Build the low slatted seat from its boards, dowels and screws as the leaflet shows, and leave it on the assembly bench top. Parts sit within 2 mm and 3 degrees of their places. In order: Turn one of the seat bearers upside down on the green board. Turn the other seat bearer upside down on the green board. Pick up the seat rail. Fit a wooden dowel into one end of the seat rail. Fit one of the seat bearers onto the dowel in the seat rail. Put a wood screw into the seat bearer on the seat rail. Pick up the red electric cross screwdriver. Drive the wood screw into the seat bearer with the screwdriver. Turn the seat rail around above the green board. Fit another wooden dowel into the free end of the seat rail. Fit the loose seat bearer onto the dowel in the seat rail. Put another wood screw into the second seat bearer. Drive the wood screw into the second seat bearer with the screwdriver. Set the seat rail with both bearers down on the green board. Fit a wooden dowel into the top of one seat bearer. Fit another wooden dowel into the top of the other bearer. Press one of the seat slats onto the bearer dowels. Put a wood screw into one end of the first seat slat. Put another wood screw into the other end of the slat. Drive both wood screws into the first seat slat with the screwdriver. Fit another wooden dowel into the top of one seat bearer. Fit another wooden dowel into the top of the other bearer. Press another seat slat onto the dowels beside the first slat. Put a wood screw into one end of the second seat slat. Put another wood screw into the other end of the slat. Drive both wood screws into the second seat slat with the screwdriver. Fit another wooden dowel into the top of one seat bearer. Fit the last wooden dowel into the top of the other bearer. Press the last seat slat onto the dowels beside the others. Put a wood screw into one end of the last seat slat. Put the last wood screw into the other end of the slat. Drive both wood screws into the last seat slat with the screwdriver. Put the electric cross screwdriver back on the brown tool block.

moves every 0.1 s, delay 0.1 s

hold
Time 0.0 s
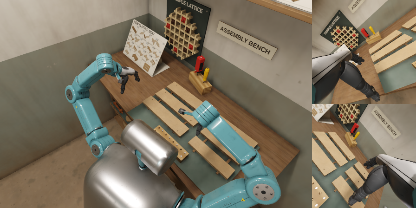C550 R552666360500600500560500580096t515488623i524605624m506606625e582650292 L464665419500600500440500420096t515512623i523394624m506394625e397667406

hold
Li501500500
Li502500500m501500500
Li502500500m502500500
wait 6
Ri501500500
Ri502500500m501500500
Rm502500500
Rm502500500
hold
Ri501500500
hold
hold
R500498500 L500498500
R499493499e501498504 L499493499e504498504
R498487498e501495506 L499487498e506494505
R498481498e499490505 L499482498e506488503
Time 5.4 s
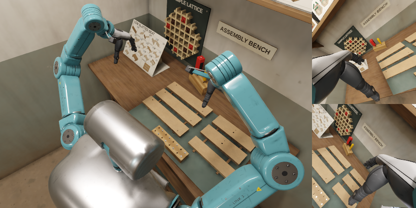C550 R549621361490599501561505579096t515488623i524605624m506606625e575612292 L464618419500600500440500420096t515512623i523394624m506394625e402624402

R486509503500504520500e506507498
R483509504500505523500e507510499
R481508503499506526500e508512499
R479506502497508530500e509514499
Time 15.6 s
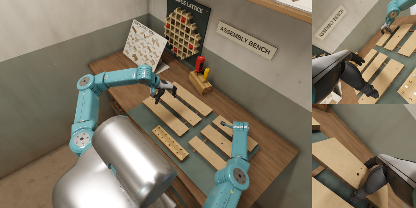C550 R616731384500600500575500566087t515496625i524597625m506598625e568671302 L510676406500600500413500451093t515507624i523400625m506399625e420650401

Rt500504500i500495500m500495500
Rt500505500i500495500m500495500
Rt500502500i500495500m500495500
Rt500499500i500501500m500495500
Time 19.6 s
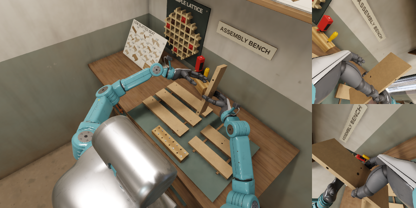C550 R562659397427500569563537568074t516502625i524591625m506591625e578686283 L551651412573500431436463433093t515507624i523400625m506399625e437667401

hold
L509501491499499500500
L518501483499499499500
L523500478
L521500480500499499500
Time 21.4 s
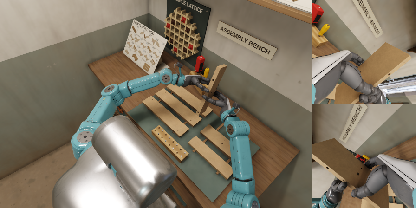C550 R562659397427500569563537568074t516502625i524591625m506591625e578686283 L563651401574499432437463432079t515501625i524408625m506406625e444665400

Lt500501500i500499500m500505500
Lt500498500i500501500m501500500
Lt500483501i499508501m500506500
Lt501467498i499516500m500514498
Lt502457495i499521499m500520497
hold
Lt502458494i498522499m499520497
hold
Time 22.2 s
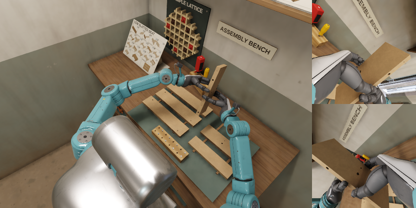C550 R562659397427500569564537568074t516502625i524591625m506591625e578686283 L563651401574499432437463432073t515498625i524410626m506410625e444665400

hold
Rt501518500i499491500m500491499
Rt499500500i500499500m500499500
Rt500499500i500501500m500501500
Rt500499500i500501500m500501500
Rt501499500i500502500m500502500
Rt501498500i500502500m500502500
Rt500493500i500507500m500508500
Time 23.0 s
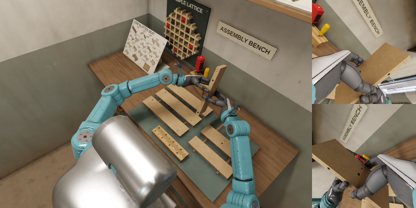C550 R562659397427500569563537568080t516500624i524595625m506595625e578686283 L563651401574499432437463432073t514498625i523410626m506410625e444665400

Ri500507500m500508500
Ri500504500m500504500
hold
Ri500499500
hold
R506501494 Lt505459494
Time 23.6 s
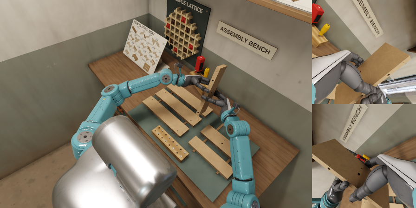C550 R562659397427500569563537568093t515493624i524601625m506601625e578686283 L563651401574499432437463432073t514498625i523410626m506409625e444665400

R517501484499500499500
R526507476496499495500 L494500505500500501500
R528517474492498488500 L484503515501500503500
R525526477488497482500 L479511522505499507500
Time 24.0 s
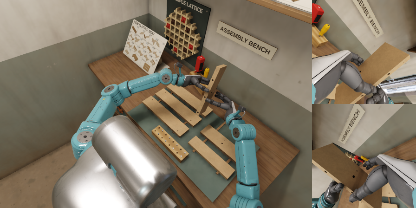C550 R568660391427503568564537567093t515493624i524601625m506601625e581686278 L562651401574499432437463432073t515498625i523410626m506410625e444665400

R519530482485496479500 L481521523511499513500
R517532485483496477500 L486528520515498518500
R515534487483496477500 L489532518516498521500
R514534488483496477500 L490534517517498522500
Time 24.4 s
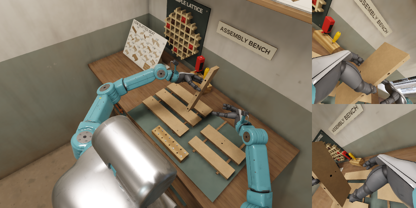C550 R577674383430537561571531563093t515493624i524601625m506601625e587681272 L555660410573520435445462426073t515498625i523410626m506410625e439663401

R514534488484495477500 L492535516517498522500
R514534488484495476500e505487500 L493535516517498522500
R513534488483496477500 L493534515517498522500e512485499
R513534488483497477500 L493534515518497522500
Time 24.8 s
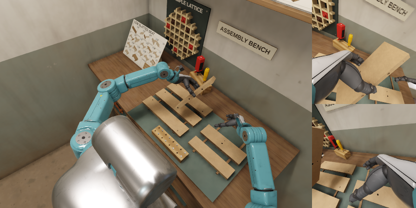C550 R584692376448575541576519562093t515493624i524601625m506601625e589675272 L550678419560561448460467414073t515498625i523410626m506410625e443656401

R512535488484496477500 L492534515518497522500
R511535489484496477500 L493536515517498522500
R510532491485496479500 L494536515517498522500
R509528492487497481500 L494534514517498521500t502459494i500522499
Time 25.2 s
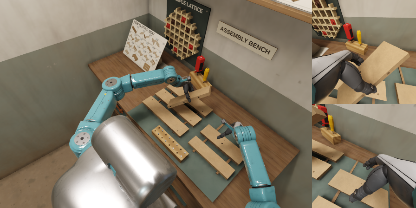C550 R590705371471593522577510563093t515493624i524601625m506601625e589674273 L547692425541585466471477407073t516498625i523410626m506410625e448654400

R508525492489497484500 L494532513516498520500
R507521493491498487500 L495529511514498518500
R505517495492498489500 L496526509512498515500
R503512496495499492500 L497521508510499513500e520502492
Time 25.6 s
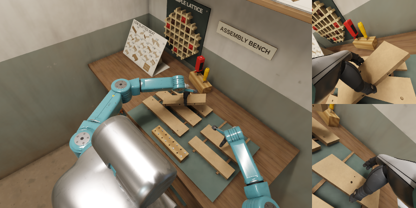C550 R594716367493600505576502565093t515493624i524601625m506601625e587674276 L543707432515598488478491403073t516498625i524410626m506410625e458655398

L497517507508499510500e517501494
L499510504505499507500
hold
L500500500501500501500
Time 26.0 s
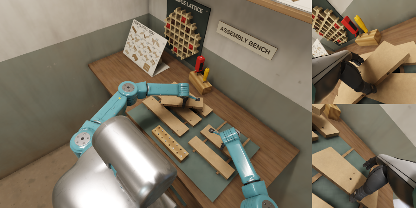C550 R595719366500600500575500566093t515493624i524601625m506601625e587675277 L542715435500600499481499402073t516498625i524410626m506410625e465656395

hold
hold
R500512501 L500509500501501503500
R499523502e496507502 L499517500501501505500
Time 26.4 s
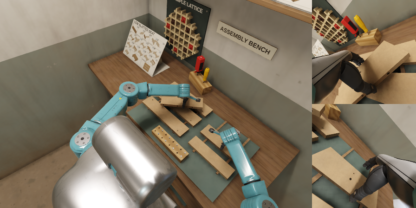C550 R595719366500600500575500566093t515493624i524601625m506601625e587675277 L542715435500600500481500402073t516498625i524410626m506410625e466656395

R499526502 L500520499501501505500
R499520501 L500517499501501504500
R499512500 L500514499
L500509500501500501500
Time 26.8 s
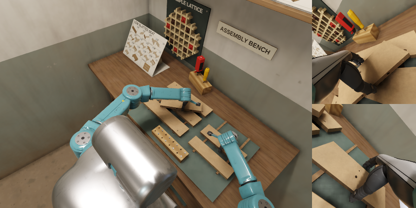C550 R595728367500600500575500566093t515493624i524601625m506601625e585678277 L541722435493600502479500402073t516498625i524410626m506410625e469660393

L500505500
hold
hold
hold
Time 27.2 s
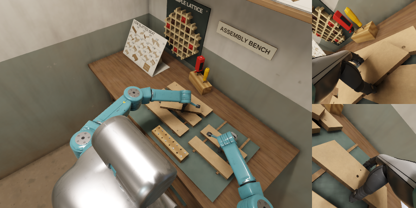C550 R595729367500600501575499566093t515493624i524601625m506601625e585679277 L541725435492600502479501402073t516498625i524410626m506410625e470661392

hold
hold
hold
hold
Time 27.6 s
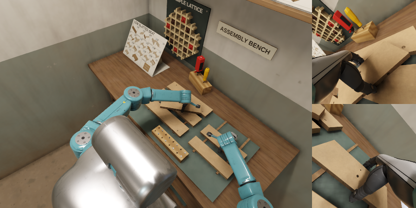C550 R595729367500600500575500566093t515493624i524601625m506601625e585679277 L541725435492600502479501402073t516498625i524410626m506410625e470661392

hold
hold
hold
hold
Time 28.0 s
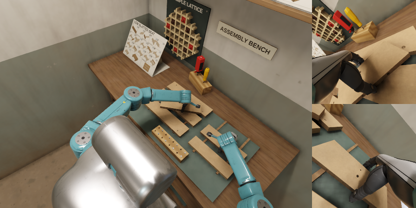C550 R595729367500600500575500566093t515493624i524601625m506601625e585679277 L541725435492600502479501402073t516498625i524410626m506410625e470661392

hold
hold
hold
hold
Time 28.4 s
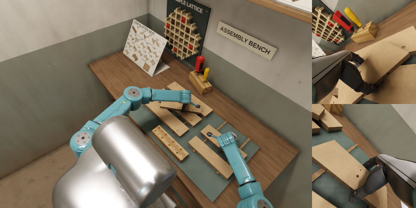C550 R595729367500600500575500566093t515493624i524601625m506601625e585679277 L541725435492600502479501402073t516498625i524410626m506410625e470661392

hold
hold
Rt500505500i500494500m500495500 Lt500477499i499512500m500511499
Lt500498500i500501500m500501500
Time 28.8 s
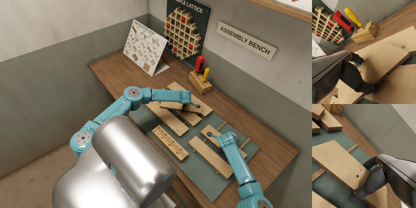C550 R595729367500600500575500566093t515493624i524601625m506601625e585679277 L541725435492600502479501402073t516498625i524410626m506410625e470661392

Rt500505500i500495500m500495500 Lt500501500i500499500m500499500
Rt500504500i500495500m500495500 Lt500501500i500499500m500499500
Rt500499500i500495500m500495500 Lt500501500i500498500m500498500
Ri500495500m500495500 Lt500502500i500498500m500498500
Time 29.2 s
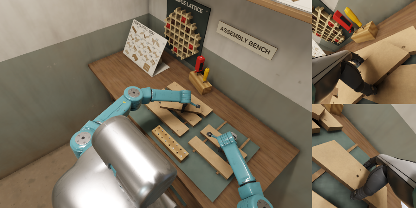C550 R595729367500600500575500566081t515498624i524593625m506595625e585679277 L541725435492600502479501402078t516500624i524408625m506408625e470661392

Ri500499500m500495500 Lt500507500i500492500m500492500
Rm500495500 Lt500508499
Rt500501500i500499500m501500500 Lt500505500i499496500
Rt500513501i500493500m500495499 Lt500501500
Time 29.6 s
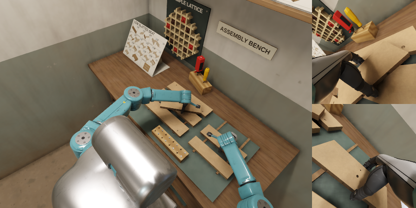C550 R595729367500600501575500566079t515496624i524591625m506590625e585679277 L541725435492600502479501402091t515507624i524401626m506401625e470661392

Rt500526501i499487500m500489499 Lt500499500
Rt501536499i499483500m499483498
Lt500499500
Rt502535498i499481499m500482497
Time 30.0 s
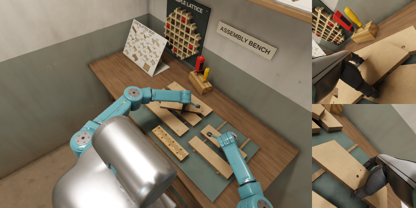C550 R595729367500600500575500566074t515500625i524588625m506589625e585679277 L541725435492600502479501402093t515507624i524399625m506399625e470661392

L500494500
L500480500
R500496500 L500466499497500497500
R500487500 L501457496493501491500
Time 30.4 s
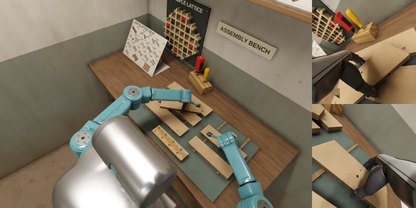C550 R595729367500600501575499566074t515500625i524588625m507588625e585679277 L541722435492600502479501402093t515507624i524399626m506399625e469659392

R500475501500500501500 L501455493489501486500e473480512
R498464502502500503500 L501457491485501482500e470484512
R495457505505501507500 L502462490483502480500e470491511
R490455510510502514500 L503465489483502479500
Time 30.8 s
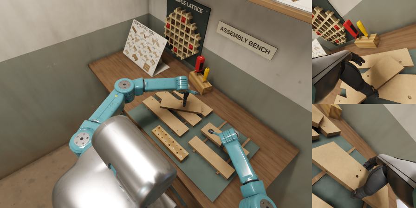C550 R595720367498600501576500566074t515500625i524588626m507588625e586675277 L543704432510599488477491403093t515507624i524400626m506399625e460652397

R486456514513503519500 L503466489483502478500
R483461516515504522500 L502466490483501479500
R482465516516504522500 L502467490483501479500
R483467516516504523500e500501498 L503467490483502479500
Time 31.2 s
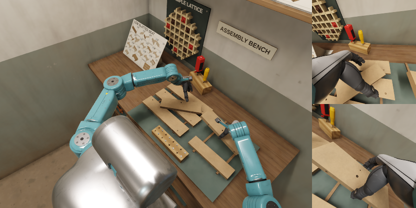C550 R588703373475595519577508563074t515500625i524588626m507588625e588672277 L545689426538585465469476408093t515507624i524400626m506399625e448652401

R483468516516504523500e500502499 L503468489483502479500
R483468516516504522500 L503468489484502479500
R482469516516504522500 L504469489484502479500
R482468517516504522500 L504468489483502479500
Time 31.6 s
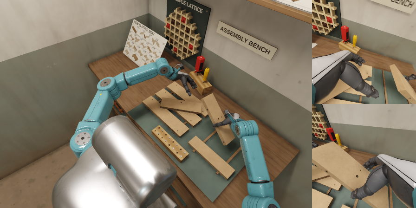C550 R580689381448575541576519562074t515500625i524588626m507588625e587674277 L547674421560560446458466416093t515507624i524400626m506399625e441655402

R481470517516504523500 L504470489484501480500
R481470517516504523500t503535498i498482499 L504472490485501481500e491511499
R481471516515504522500 L504475490487501483500
R482472515514503520500 L503479492489501485500
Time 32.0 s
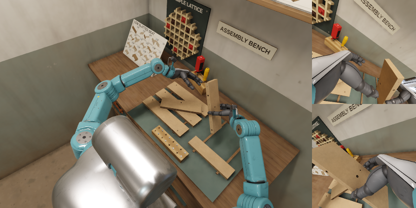C550 R571675389431544558572529563074t515500625i524588626m507588625e584679279 L549660416571527435446462425093t515507624i524400626m506399625e437660402

R484475514513503518500 L503483493490501488500
R486479512511503515500 L502486494492501490500
R488483510510503513500 L502490495494501493500
R490486508508502510500 L501495498
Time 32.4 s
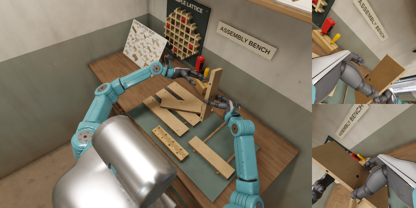C550 R565663395427514567566536566074t515500625i523588625m507588625e580684283 L551651413573504432438462431093t515507624i524400626m506399625e437665401

R493490506505501507500
R497495503503501504500 L500500500
hold
hold
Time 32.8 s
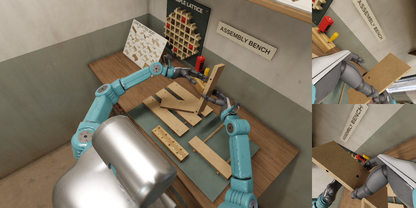C550 R562658398427500569564538567074t515500625i523588625m507588625e577686285 L551650413573500431437462433093t515507624i524400626m506399625e437665401

hold
hold
L508502491500499499500
L515503483
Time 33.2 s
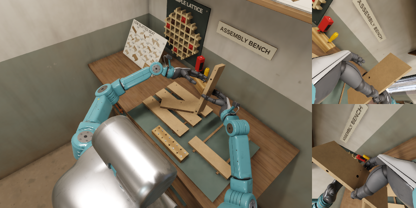C550 R562658398427500569564537567074t515500625i523588625m507588625e577687285 L551650412573500432437462432093t515507624i524399626m506399625e437665401

L519503479
L518501482
L516500485
L513500488
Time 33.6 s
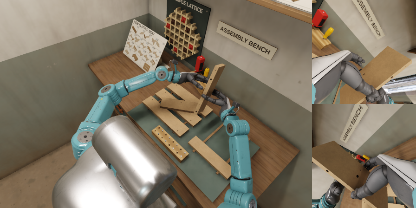C550 R562658398428500569564537567074t515500625i523588625m507588625e577687285 L559651404573500432437463432093t515507624i524400626m506399625e441666401

L507500493
hold
hold
hold
Rt504535498i499482499m499483498
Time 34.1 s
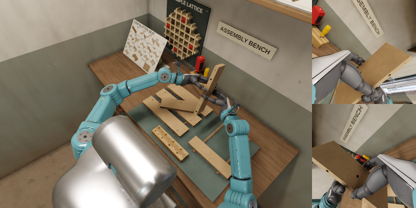C550 R562658398427500569564537567074t515500625i523588625m507588625e577687285 L561651402573500432437463432093t515507624i524400626m506399625e443665401

Lt500496500i500502500m500503500
Lt500494500i500505500m500505500
Lt500494500m500505500
Lt500495500i500504500m500505500
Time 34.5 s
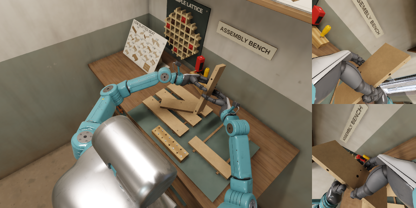C550 R562658398428500569564537567074t517500625i523588625m506588625e577687285 L561651402573500432437463432084t516502624i524404626m506403625e443665401

Lt499500500i500504500m500505500
Rt501535498 Li500504500m500505500
Li500504500m500505500
Li500504500m500505500
